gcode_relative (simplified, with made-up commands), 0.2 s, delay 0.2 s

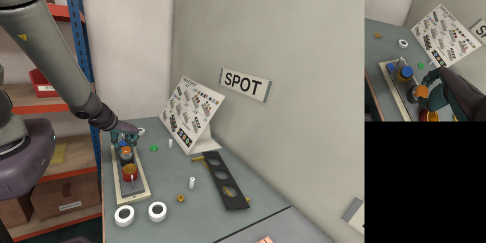R 364 76 102, 3 2 -100, 87 49 3, 29, tips 15 24 124, 24 68 125, 6 68 125, -10 42 56, -22 41 51. Base. Camera 320 -479 472, 40 81 -43, 91 -40 7

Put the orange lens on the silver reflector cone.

G91 G1 X0.6 Y-0.5 Z-5.5 A0.0 B0.0 C0.0 S14.3
